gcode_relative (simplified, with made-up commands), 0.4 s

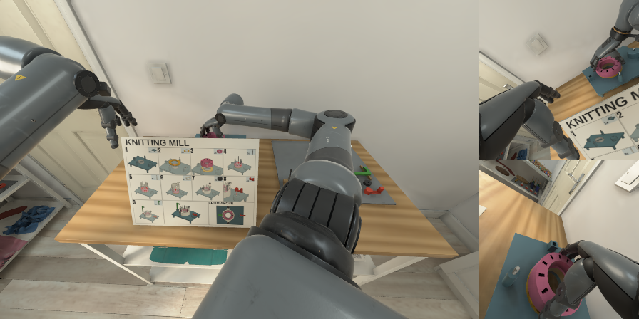R 540 -545 891, 2 -2 -100, 100 3 2, 96, tips 17 -15 121, 30 110 121, 6 111 123, -18 105 121. L 604 -233 1082, 0 1 -100, -65 76 0, 96, tips 17 13 122, 29 -106 123, 6 -107 125, -18 -107 121. Base. Head -58 42. Camera 95 -72 1339, 39 -63 -67, -85 -53 0

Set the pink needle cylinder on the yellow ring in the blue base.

T1 G91 G1 X-3.9 Y6.2 Z0.3 A0.0 B0.0 C0.0 S93.9
